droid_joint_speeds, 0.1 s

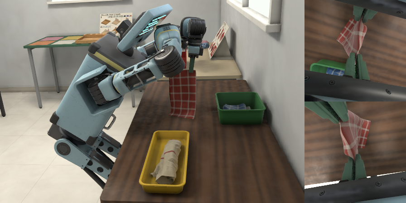R joints 148 15 -74 112 111 -101 99, 374 -12 207, 14 1 -99, 3 -100 -1, 4. L joints 147 9 -81 80 118 -107 -101, 465 -4 223, -14 0 -99, -2 100 0, 5. Torso joints 274. Base. Camera 479 -1534 645, -13 93 -35, 99 12 -6

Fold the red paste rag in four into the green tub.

[-0.12, 0.21, 0.18, -0.01, -0.05, -0.11, -0.82, 0.99, 0.07, -0.03, 0.00, -0.14, 0.04, 0.04, 0.56, 0.96, 0.000, 0.000, 0.000, 0.00]
